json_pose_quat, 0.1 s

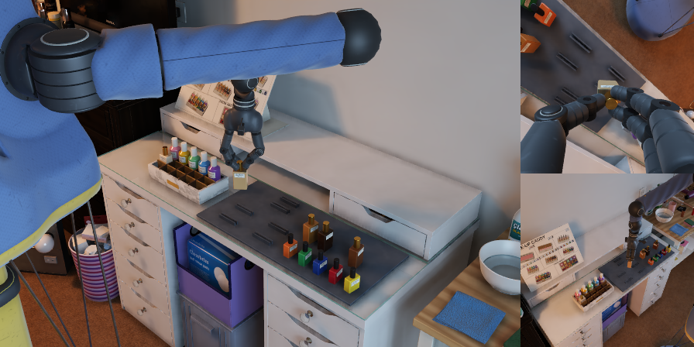R 659 -199 221, -3 5 -100, -44 89 6, 4, tips 0 -13 176, 15 14 178, -15 12 177. Base. Camera -639 -1132 1136, 71 48 -51, 55 -83 -1
{"arm": {"position": [0.659, -0.199, 0.221], "rotation": [0.007, 0.228, -0.973, -0.029], "gripper": 0.004, "thumb": [0.000, -0.013, 0.176], "index": [0.015, 0.014, 0.178], "middle": [-0.015, 0.012, 0.177]}, "base": [0.000, 0.000, 0.000]}

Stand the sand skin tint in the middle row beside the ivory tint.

{"arm": {"position": [0.667, -0.146, 0.216], "rotation": [0.004, 0.181, -0.983, -0.035], "gripper": 0.000, "thumb": [0.000, -0.003, 0.172], "index": [0.015, 0.006, 0.175], "middle": [-0.015, 0.006, 0.174]}}
